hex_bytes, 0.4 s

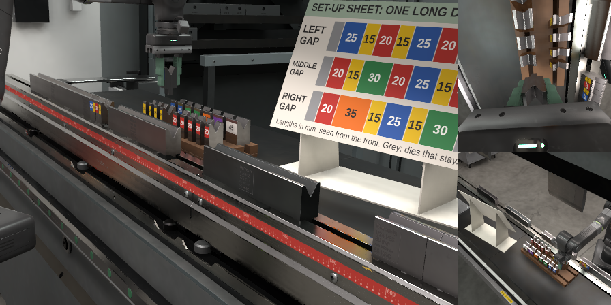R -152 210 1525, 0 100 0, -83 0 -56, 36. Base. Camera 339, 1 25 97, 100 -3 0

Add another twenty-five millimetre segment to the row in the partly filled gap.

7E6B80801800800800FFF800800800
